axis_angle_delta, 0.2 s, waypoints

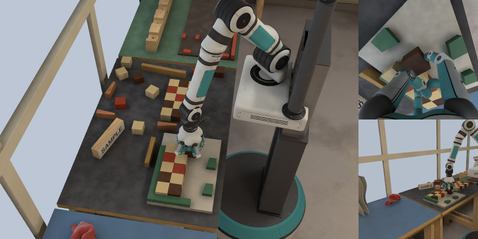R 322 288 71, -1 0 -100, -8 100 0, 39, tips 0 28 100, 31 -9 151, 16 22 109, -16 22 109, -31 -9 150. Base. Camera 96 1303 1467, 17 -63 -76, -97 -25 -1

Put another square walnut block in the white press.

position: 0.0 0.2 -1.2; rotation: 0.72 -0.70 0.00 0.2; gripper: 3.9; thumb: 0.0 0.0 0.0; index: -0.9 0.1 -0.2; middle: 0.0 0.0 0.0; ring: 0.0 0.0 0.0; little: 0.9 0.1 -0.2
base: 0.0 0.0 0.0
